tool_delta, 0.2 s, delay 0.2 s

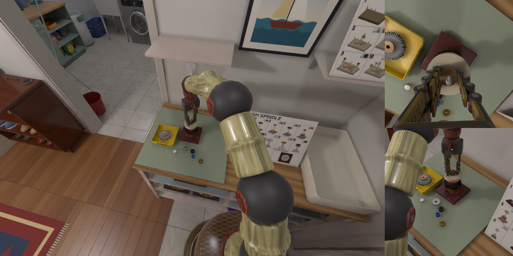R -6 770 641, 1 100 0, 93 -1 36, 31. Camera 1769, 0 80 60, 100 0 0

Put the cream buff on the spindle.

R500499526500500500491
